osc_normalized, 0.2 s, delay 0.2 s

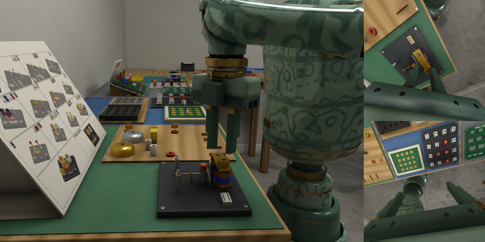R 331 -245 302, 0 0 -100, 0 -100 0, 110. L 387 410 89, 0 0 -100, -71 71 0, 29. Base. Camera 488 893 266, -6 -96 -27, -100 6 1

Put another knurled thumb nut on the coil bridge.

[0.000, 0.000, 0.000, 0.000, 0.000, 0.000, -1.00, 0.051, -0.283, -0.001, 0.001, 0.001, 0.398, 0.38, 0.000, 0.000, 0.000]
